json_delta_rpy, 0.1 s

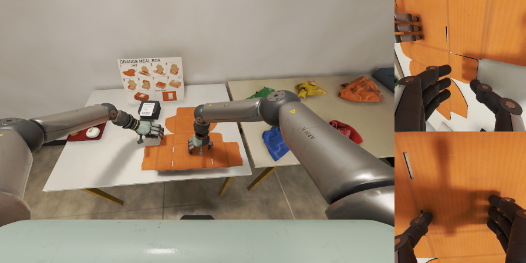R 544 -16 20, 5 2 -100, -7 100 2, 90, tips 0 -55 145, 23 53 146, 0 53 147, -23 53 147. L 607 227 62, 13 -58 -80, 3 81 -59, 30, tips 0 25 145, 23 -23 147, 0 -23 147, -23 -23 147. Base. Head 0 54. Camera 124 2 777, 58 0 -81, 0 -100 0

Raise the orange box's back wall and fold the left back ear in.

{"left": {"position": {"x": 0.2, "y": -0.1, "z": -6.4}, "rotation": {"roll": -0.1, "pitch": 0.1, "yaw": 0.3}, "grip": 0.23}}
